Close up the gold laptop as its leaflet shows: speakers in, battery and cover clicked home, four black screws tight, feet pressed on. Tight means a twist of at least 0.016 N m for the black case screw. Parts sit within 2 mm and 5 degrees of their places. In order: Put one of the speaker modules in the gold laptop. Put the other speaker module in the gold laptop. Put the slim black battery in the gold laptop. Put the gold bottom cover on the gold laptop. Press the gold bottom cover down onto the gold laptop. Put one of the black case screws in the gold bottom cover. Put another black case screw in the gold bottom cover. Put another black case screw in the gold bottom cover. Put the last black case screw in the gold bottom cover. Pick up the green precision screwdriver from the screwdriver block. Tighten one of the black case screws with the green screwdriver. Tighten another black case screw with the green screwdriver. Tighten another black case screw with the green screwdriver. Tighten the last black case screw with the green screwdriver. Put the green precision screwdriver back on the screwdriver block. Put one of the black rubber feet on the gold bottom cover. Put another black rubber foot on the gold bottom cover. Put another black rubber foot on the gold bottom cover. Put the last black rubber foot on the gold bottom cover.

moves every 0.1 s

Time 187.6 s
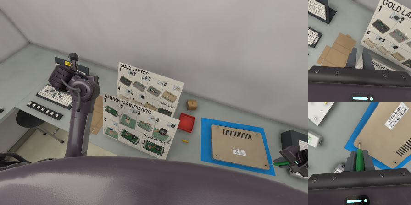C558 R650675270500600500450500586017e629548227 L426623354500583556600500500014e431622255

R499497499500453500500
R499498498500444500500
R499499498500442500500
R499499500501442500500
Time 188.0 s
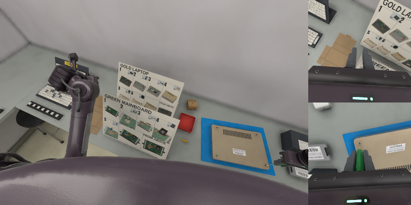C558 R650675270500600500402500519017e629547227 L426623354500583556600500500014e431622255

R499499500500442500500
R500499499500442500500
R500499499500442500500
R499499499500442500500
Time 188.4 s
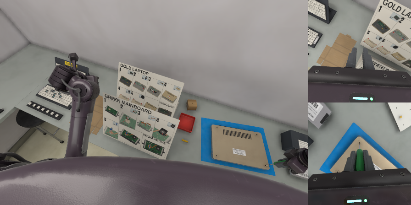C558 R651675270500600499424500435017e629547228 L426623354500583556600500500014e431622255

R499499499500442500500
R499499500501442500500
R499499499501442500500
R499498499500442500500
